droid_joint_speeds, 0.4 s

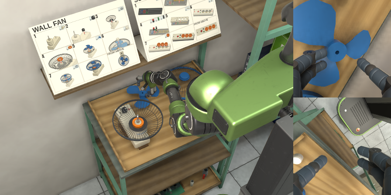R joints -4 -42 143 -12 -67 -139, 263 -201 997, 1 22 -98, -85 52 11, 52, tips 0 -35 146, 12 34 147, -12 34 147. L joints -18 26 57 -61 -45 -106, 725 118 920, 37 17 -91, 83 39 41, 51, tips 0 35 145, 12 -34 147, -12 -34 147. Torso joints 758. Base. Camera -407 675 2354, 57 -29 -77, -47 -88 -1

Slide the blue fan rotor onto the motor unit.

[0.00, 0.00, 0.00, 0.00, 0.00, 0.00, 0.59, 0.000, 0.000, 0.000, 0.000, 0.000, 0.000, 0.000, 0.000, 0.000, 0.07, 0.12, -0.17, 0.29, 0.02, -0.22, 0.59, 0.000, 0.000, 0.000, 0.000, 0.000, 0.000, 0.000, 0.000, 0.000, 0.000, 0.000, 0.000, 0.000]
